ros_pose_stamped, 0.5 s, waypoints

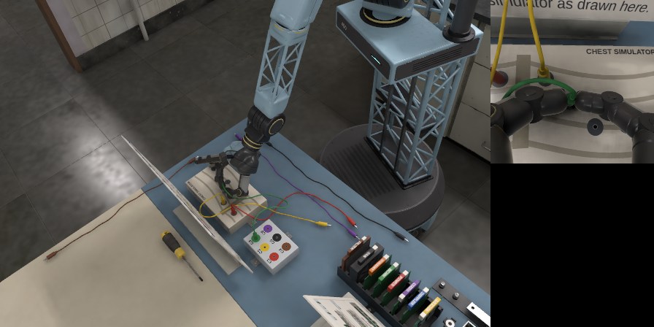R 742 248 56, 64 10 -76, 24 -97 8, 5, tips 0 -16 158, 30 126 156, 0 12 160, -30 126 156. Base. Camera 817 1086 1157, -12 -63 -77, -93 34 -13
pose: {position: {x: 0.7425, y: 0.2477, z: 0.0560}, orientation: {x: -0.930, y: -0.128, z: -0.346, w: 0.005}}
gripper: {position: 0.0051}
thumb: {thumb_x: 0.0000, thumb_y: -0.0164, thumb_z: 0.1580}
index: {index_x: 0.0303, index_y: 0.1263, index_z: 0.1555}
middle: {middle_x: 0.0000, middle_y: 0.0120, middle_z: 0.1596}
ring: {ring_x: -0.0303, ring_y: 0.1258, ring_z: 0.1560}
base: {forward: 0.0000, left: 0.0000, turn_left: 0.000}

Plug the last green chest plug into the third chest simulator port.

pose: {position: {x: 0.7422, y: 0.2478, z: 0.0583}, orientation: {x: -0.929, y: -0.128, z: -0.346, w: 0.005}}
gripper: {position: 0.0221}
thumb: {thumb_x: 0.0000, thumb_y: -0.0228, thumb_z: 0.1582}
index: {index_x: 0.0303, index_y: 0.1243, index_z: 0.1565}
middle: {middle_x: 0.0000, middle_y: 0.0229, middle_z: 0.1603}
ring: {ring_x: -0.0303, ring_y: 0.1248, ring_z: 0.1570}
